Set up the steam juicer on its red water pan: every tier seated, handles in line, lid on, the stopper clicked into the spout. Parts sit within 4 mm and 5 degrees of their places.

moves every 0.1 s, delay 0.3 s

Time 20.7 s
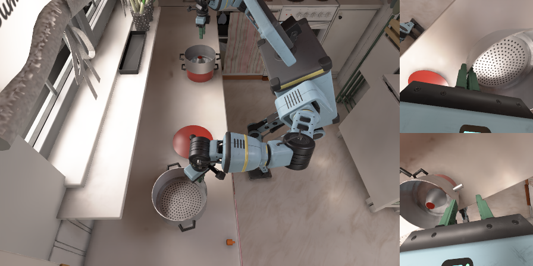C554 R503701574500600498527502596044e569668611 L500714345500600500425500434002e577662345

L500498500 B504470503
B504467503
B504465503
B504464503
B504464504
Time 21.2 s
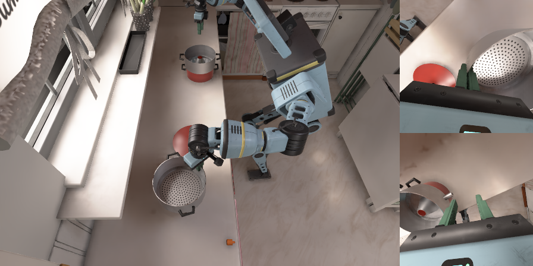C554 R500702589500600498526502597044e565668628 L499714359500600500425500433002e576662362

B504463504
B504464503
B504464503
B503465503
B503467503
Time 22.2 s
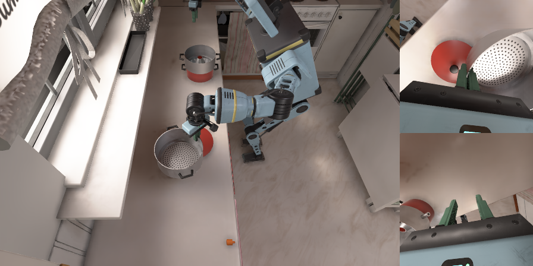C554 R492702623500600498524502597044e556668661 L496713393500600500427500432002e573662396

B501487501
B501491501
B501494501
hold
hold
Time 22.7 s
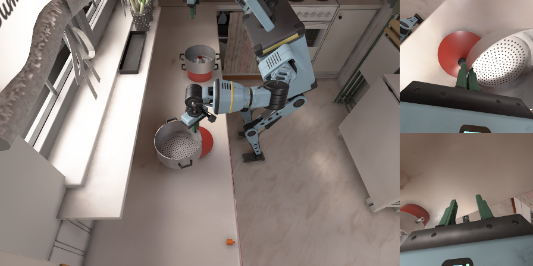C554 R489702634500600498523502597044e553668672 L495713404500600500427500431002e572662407

B500499500
B500497500
B500496500
B501495500
B501494500
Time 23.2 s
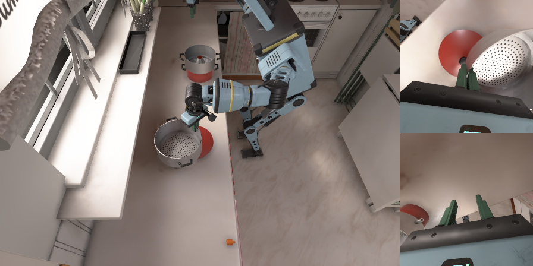C554 R489701635500600498523502597044e553668674 L495714405500600500428500431002e572662409

B501493501
B501492501
B501492501
B500491501
B501491501
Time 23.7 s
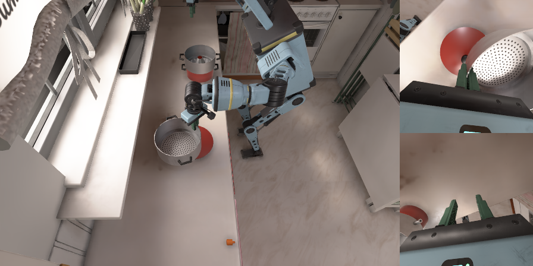C554 R488702638500600498523502597044e552668677 L494714408500600500428500431002e571662412

B501491501
B501490501
B501489501
B501489501
B501490500
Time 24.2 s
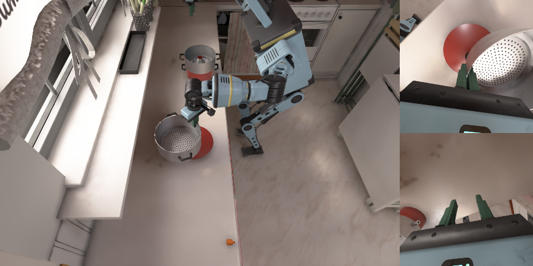C554 R487702642500600498522502597044e551668681 L494714412500600500428500431002e571662416

B501490500
B501490501
B501490502
B501490501
B501491500
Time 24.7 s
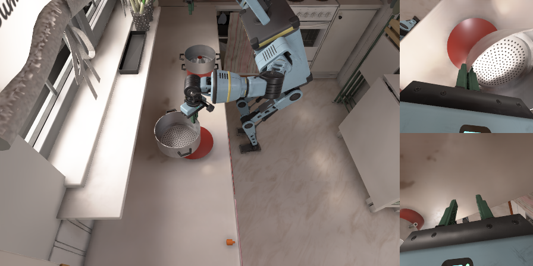C554 R485702647500600498522502598044e549668686 L493714417500600500428500431002e570662422

B501491501
B501492501
B501493501
B501493500
B501494500
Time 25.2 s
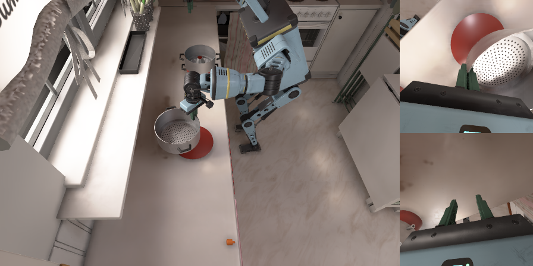C554 R484702652500600498522502598044e547668692 L493714422500600500428500430002e570662427

B500495501
B500496501
B500497500
hold
hold
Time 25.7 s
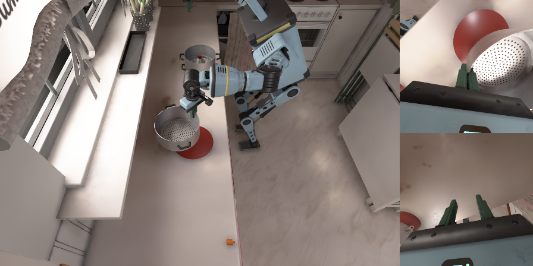C554 R483702655500600498521502598044e547668695 L492714425500600500429500430002e569662430

B501499500
hold
B500498501
B500497501
B500496500
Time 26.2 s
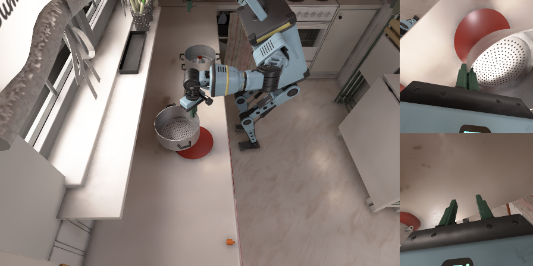C554 R483701656500600498521502598044e546668696 L492714426500600500429500430002e569662431

B500496500
B501495500
B501495501
B501495501
B500496500
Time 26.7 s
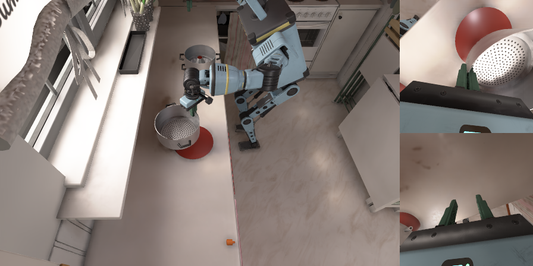C554 R482702657500600498521502598044e546668697 L492714428500600500429500430002e569662432

B500496500
B500497500
B500497500
hold
hold
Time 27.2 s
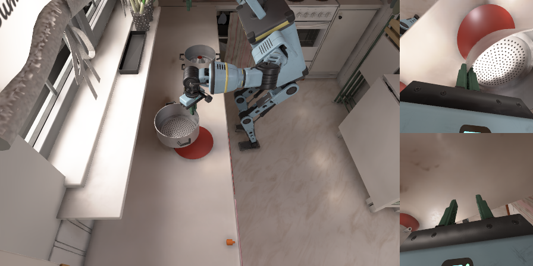C554 R482702660500600498521502598044e545668700 L492714430500600500429500430002e569662435

hold
hold
hold
hold
hold
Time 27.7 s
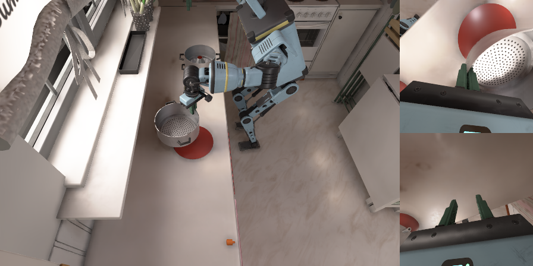C554 R482702660500600498521502598044e545668700 L491714431500600500429500430002e569662436

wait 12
R498500484500501500500 L501493509499506501500
R496501467500503500500 L502486518499512501500
R494501456500504500500 L503481524499516501500
R493500451500505500500e478486476 L503481527499517501500
R493499448500505501500e477484472 L502480528499518501500
R494499448500504501500e477488471 L503481528500518500500
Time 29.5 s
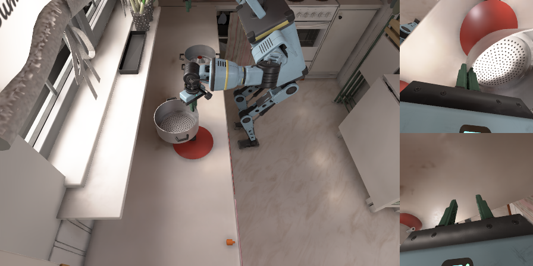C554 R480702651500600498524502597044e539665695 L492710436500600500421500439002e570660436

R494500448499504500500e477489468 L503481529500518501500
R494500447499505500500e478489465 L503482529500518501500
R494499449500505500500e480490464 L502482530500519501500
R495499452500504500500e482492465 L503483530499519501500
R496500460499503501500e486494470 L503484531499518501500
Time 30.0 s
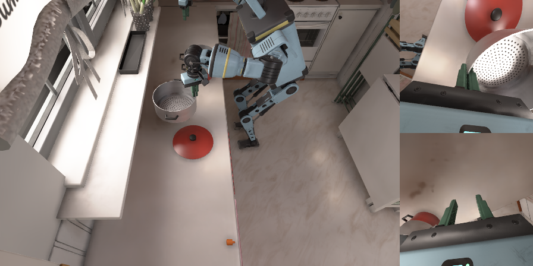C554 R476702622500600498533502595044e527658678 L494700452500600500405500470002e570656438

R497500471499502501500 L503486531500518502500
R498500486 L503487531500518502500
R500500496 L503487532500518501500
L504489532500518501500
R500500501 L504491533500518501500
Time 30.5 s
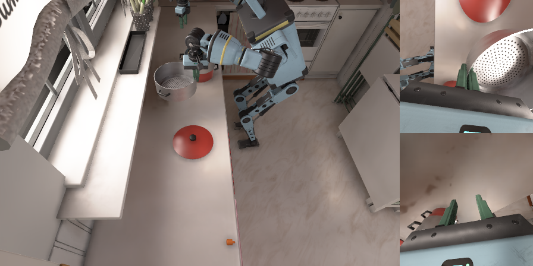C554 R474701602500600498538502592044e520655664 L496693467500600500400500503002e568652441

L505493532501518501500
L505495533501518501500
L506497532500518501500
L507499532500518501500
L508501533501518501500
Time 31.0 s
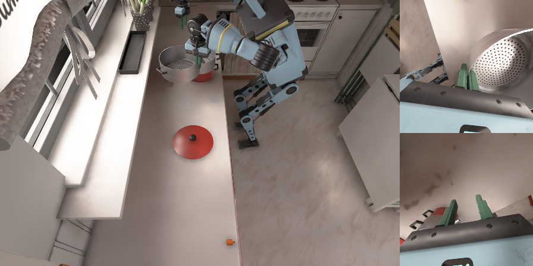C554 R474701600499600498538502592044e520655664 L499688486500600500409501541002e564646447

L509502532501518501500e492500505
L510504531501518501500
L511506531501518501500
L512506530501518501500
L512506528501517501500
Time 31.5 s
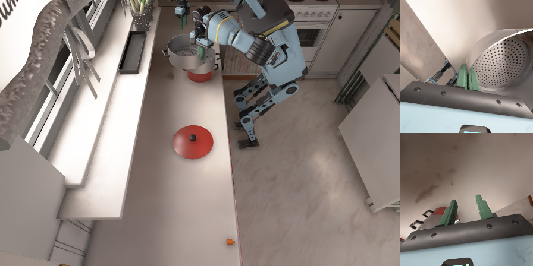C554 R474701601499600498538502592044e520655664 L504689504500600499429501570002e559644452

L510506523501514501500
L508505517501510501500
L504502509501505500500
hold
L500499500
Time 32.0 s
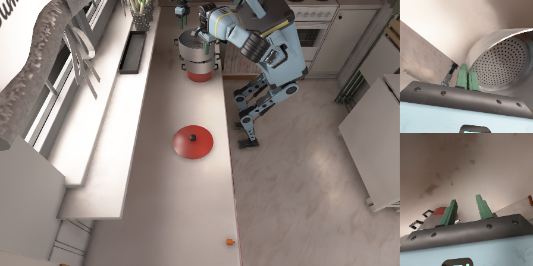C554 R474701601499600498538502592044e520655664 L510693517500600499452501588002e556643455

L500499500502500501500
hold
L500499500502500500500
L502504500
L503508499503500500500
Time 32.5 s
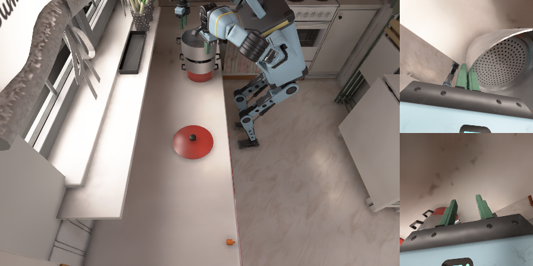C554 R474701601499600498538502592044e520655664 L511694520500600499456501590002e555643456

L503509499
L502508500502500500500
L501508501
L500507500
L500504500
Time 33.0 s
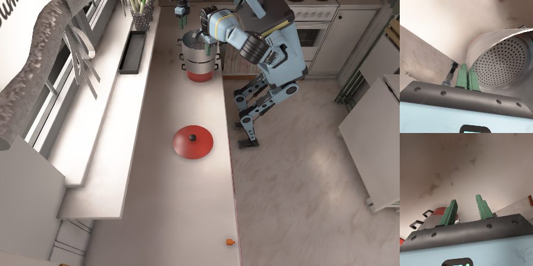C554 R474701600499600498538502592044e520655664 L512697519501600502456499590002e556645454

hold
hold
L500501500500500499540
L500501500500500499540
L500501501501500500540
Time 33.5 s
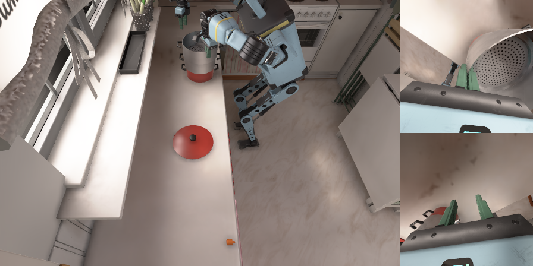C554 R474701601499600498538502592044e520655664 L512700519501600502456499590002e555646454

L500500500501500500535
L500500500
hold
L500498500
L500487500
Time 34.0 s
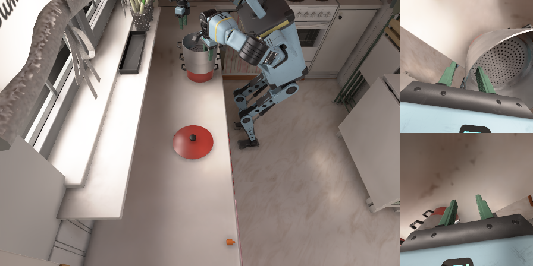C554 R474701601499600498538502592044e520655664 L512700519502600502456499590054e555646454

L500474498
L500468492498499502500
L500470484497498503500
L499483468496496505500e516502486
L496497453494494507500e520510478
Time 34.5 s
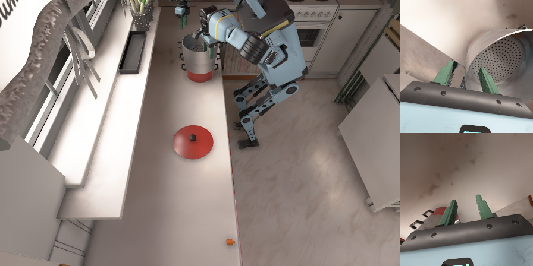C554 R474701601499600498538502592044e520655664 L512694519502600502456499590060e556644455

L494509448493494508500e521514476
L493515449492494508500e520517476
L492518451492494508500
L491521451492493508500
L492523452493493508500
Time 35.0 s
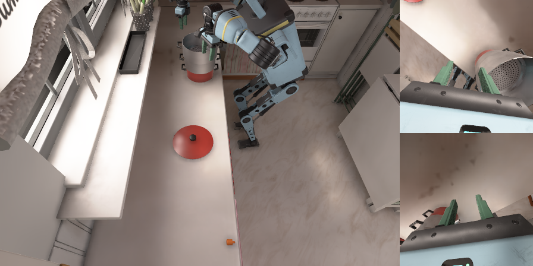C554 R474701600499600498538502592044e520655664 L510688500491599493449501586060e566646446

L492524453493494508500
L492524453492494508500
L492524453492494508500e517527484
L493524453493494508500
L494525453493494508500
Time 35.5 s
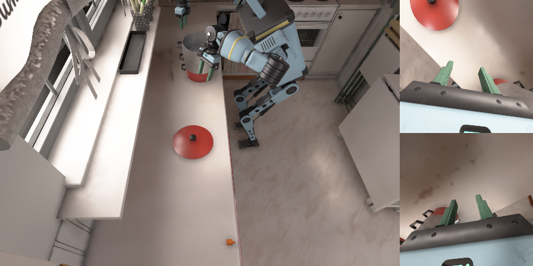C554 R474701601499600498538502592044e520655664 L505699473478595478439504579060e576657435

L494524454492494508500
L494524454492494508500
L493524454493494508500
L494524453493494508500
L495523455493494508500
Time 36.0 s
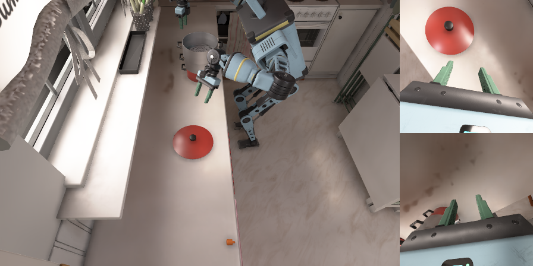C554 R474701600499600498538502592044e520655664 L501713447467587463429504571060e585671428

L495522457493494508500
L496518465494496506500
L498514473496497505500
L499507486498498503500
L500502496499499501500
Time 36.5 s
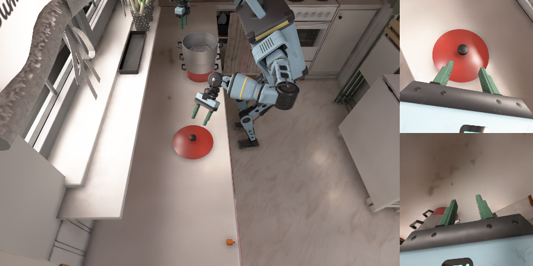C554 R474701601499600498538502592044e520655664 L498726423460576448422501562060e592682425

L499499500
hold
hold
hold
L491508493500500501500
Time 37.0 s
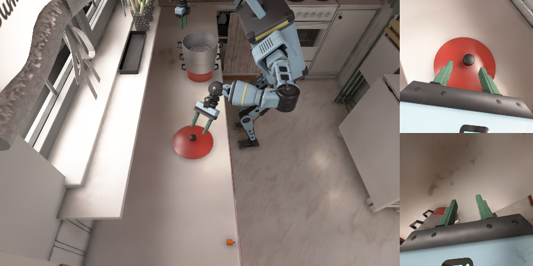C554 R474701601499600498538502592044e520655664 L497730415459572444420500559060e594684424

L483516486
L484518484e484496502
L488517486e489501501
L495510492e494501501
L499503497
R500499500500501500500
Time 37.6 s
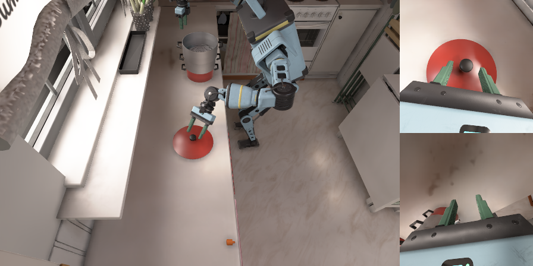C554 R474701601499600498538502592044e520655664 L491735410458571444419499559060e589682425

R500499500
hold
L500500500499500500460
L500500500499500500460
L500500500500500500460
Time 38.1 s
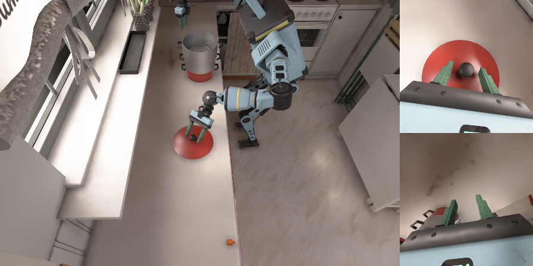C554 R474701601499600498539502592044e520655664 L490738408458571444420499559060e588683425

L500500500500500500460
L500500500500500500490
L500500500500500500490
L500497500500500500490
L500485500
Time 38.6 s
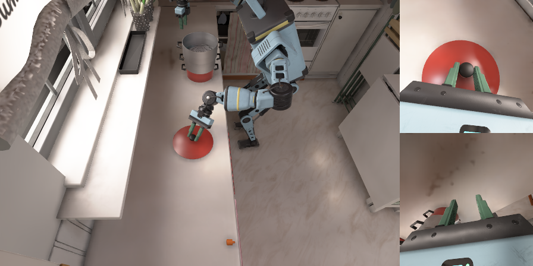C554 R474701601499600498539502592044e520655664 L490738408458571443419500559033e588683425

L499471500
L500467500
L500472500
L500483500
hold
hold
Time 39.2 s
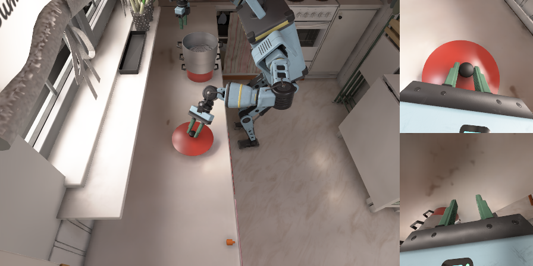C554 R474701601499600498539502592044e520655664 L490728408458571444420500559033e589681425

hold
L500487512500505500500
L501474525500511500500
L502466534500514501500
L501464538500516501500
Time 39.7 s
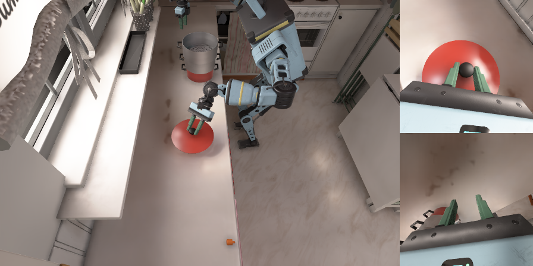C554 R474701600499600498539502592044e520655664 L490723409458571444420500560033e589680425

L501463541500517500500
L501464542500517500500
L501465543500517500500
L501465545500518501500
L501466547500518501500e496490502
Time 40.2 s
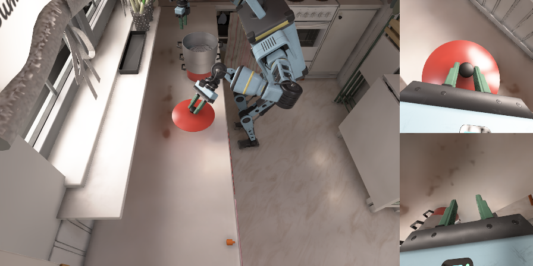C554 R474701600499600498539502592044e520655664 L491705429443571459441500581033e594680425

L501468547500517500500
L501471548500517500500
L501471549500518501500
L502474550500518500500
L502477552501518500500
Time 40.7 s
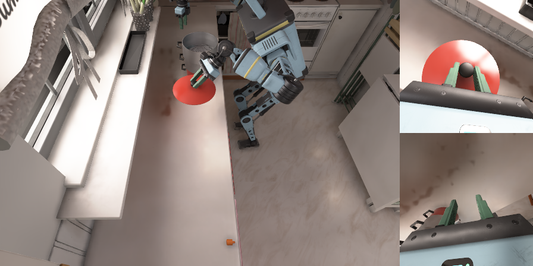C554 R474701600499600498539502592044e520655664 L492685457431570482474500597033e592671427

L501479554501518501500e488481508
L502482554500517501500e485481510
L502486555500518500500
L502489556500518500500
L502493556500518501500
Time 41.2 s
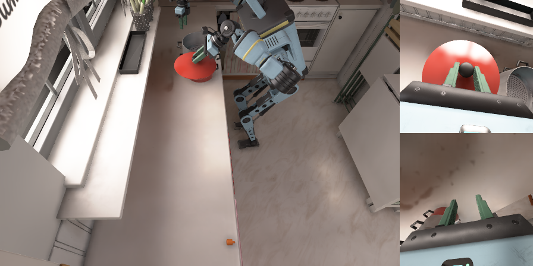C554 R474701601499600498539502592044e520655664 L494674483429570504505499600033e588662430

L502497557500518501500
L503501557501518500500e478487515
L504504557501518500500e476489515
L504508555500518501500e476490516
L504510551500516501500e476491517
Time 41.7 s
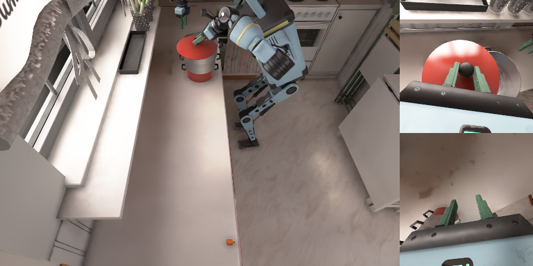C554 R474701600499600498539502592044e520655664 L495670514434570527538500593033e579651438

L504510542501514500500
L503507531501510500500
L502504516500505500500
L501501504500502500500
hold
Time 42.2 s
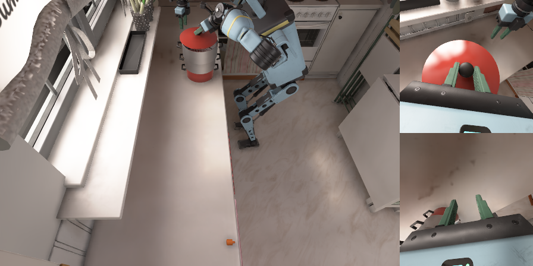C554 R474701601499600498539502592044e520655664 L498675540445570545563500577033e566645447

hold
hold
hold
L502505501
L503510501500500499500
L503512500
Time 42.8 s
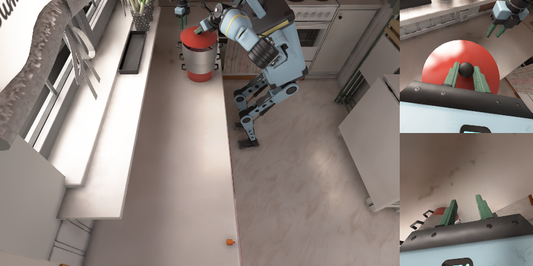C554 R474701601499600498539502592044e520655664 L498676543446570547566500575033e564645448

L503511500499500499500
L502509500
L501509501
hold
L500501500
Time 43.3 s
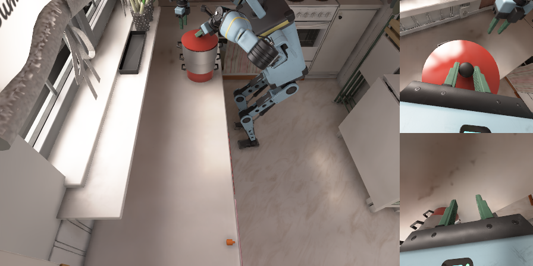C554 R474701601499600498539502592044e520655664 L500681543447571546566500576033e563646448

hold
hold
L500502500500501500527
hold
L499500500500500500500
hold
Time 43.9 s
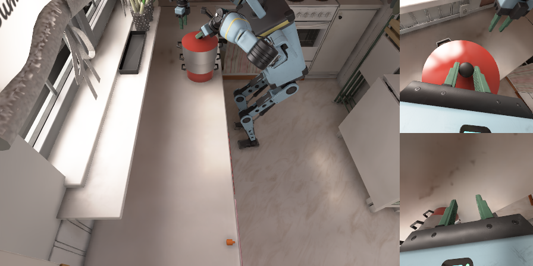C554 R474701601499600498539502592044e520655664 L500683543447571546566500576034e563646448

R500493500 L503496498
R500480500 L508490493
R500468500 L512484489
R500461500 L513481488
R500463500 L510480491
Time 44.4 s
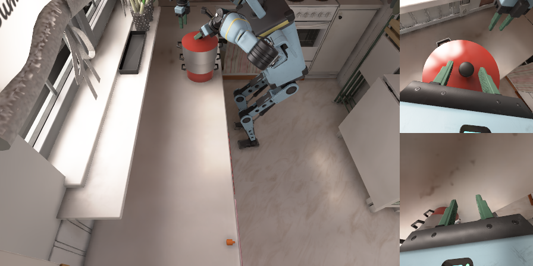C554 R474699601499600498539502592044e520655664 L501682542447571547566500575060e564646447

R500471500 L504482496
R499482500 L500487500
R499493500 L500494501
R500499500
hold
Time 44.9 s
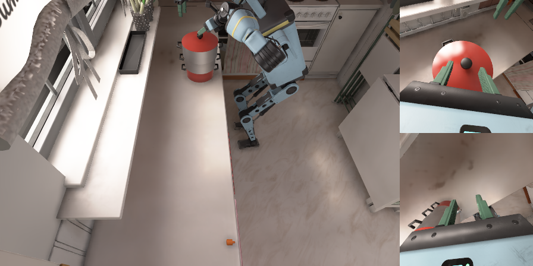C554 R474680601499600498539502592044e522648659 L505672538447571547566500575060e570645444

hold
B500501501
B501504503
B502509505
B503515508
B503520512
B504524514
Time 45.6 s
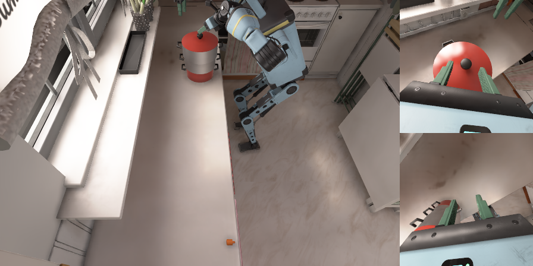C554 R474680600499600498539503592044e521648658 L505671537447571546566500575060e570645444

B504527516
B505530518
B505532520
B506534521
B506536522
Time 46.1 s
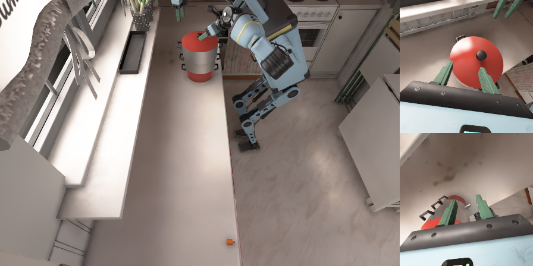C554 R472680582499600498534502594044e517648642 L506671521445571544562500578060e576645430

B506537522
B506536521
B506535521
B505534521
B505532520
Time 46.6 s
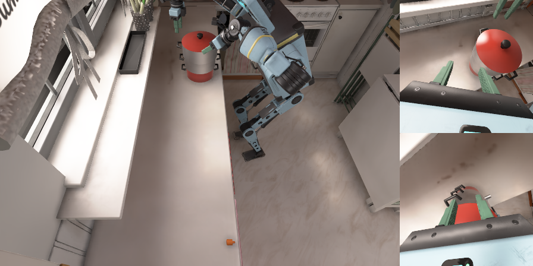C554 R471680547500600498526502597044e510648609 L510671490441571539555500584060e589645404

B505530518
B504526515
B504522513
B503518511
B502514509
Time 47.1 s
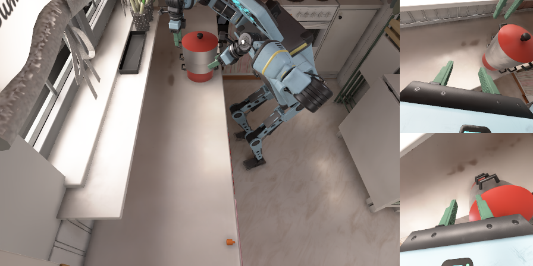C554 R472680521500600498519502598044e507648588 L516671466439571535549500587060e598645388

B502509505
B501504502
B501503502
B503506504
B505511507
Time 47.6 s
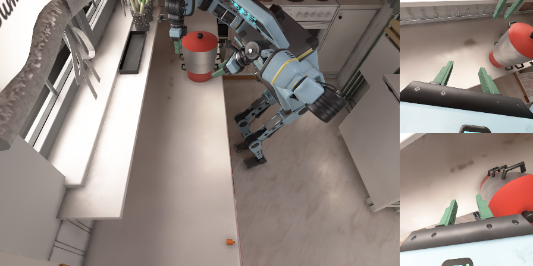C554 R474680506500600498515502599044e506648574 L519671453437571532546499589060e605645379

B507517510
B509522514
B511525516
B513529518
B514532520
